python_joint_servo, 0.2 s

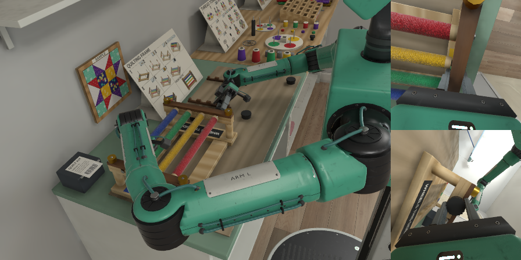R joints 31 55 -45 94 -35 65 -42, 530 -209 938, -6 99 -12, -64 5 77, 42. L joints 84 36 -90 88 85 -86 -132, 646 186 940, -1 0 -100, 7 100 0, 28. Torso joints 652. Base. Camera 158 781 1677, 35 -71 -61, -92 -37 -10
right.servo_j([0.542, 0.959, -0.791, 1.646, -0.615, 1.131, -0.740])
right.gripper.move(0.042)
left.servo_j([1.462, 0.632, -1.569, 1.544, 1.488, -1.506, -2.302])
left.gripper.move(0.028)
torso.move(0.652)
base.move(0.000, 0.000, 0.000)

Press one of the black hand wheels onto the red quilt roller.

right.servo_j([0.541, 0.950, -0.794, 1.653, -0.619, 1.119, -0.739])
right.gripper.move(0.032)
left.servo_j([1.464, 0.627, -1.570, 1.545, 1.488, -1.507, -2.298])
left.gripper.move(0.000)
base.move(0.000, 0.000, 0.001)
